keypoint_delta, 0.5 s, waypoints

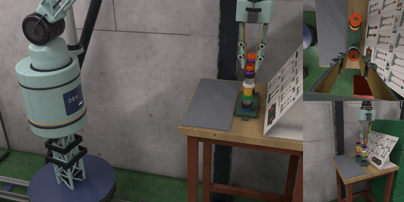R 344 567 1267, 0 100 0, 92 0 -38, 36. Base. Camera 1653, -3 49 87, 100 5 0

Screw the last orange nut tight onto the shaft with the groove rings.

R500500500534500524466500477
